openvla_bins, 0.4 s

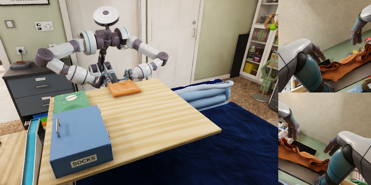R -222 -64 1297, 54 54 -64, 8 -79 -61, 85, tips 21 5 154, 30 111 155, 5 111 154. L -79 -88 1341, 15 63 -76, -3 77 63, 84, tips 21 -5 153, 30 -110 154, 6 -110 154. Base. Camera 1407, -2 -89 -46

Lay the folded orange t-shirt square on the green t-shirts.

131 126 119 128 128 128 183 128 128 128 128 128 128 128 128 128 130 127 120 128 128 128 181 128 128 128 128 128 128 128 128 128 128 128 128
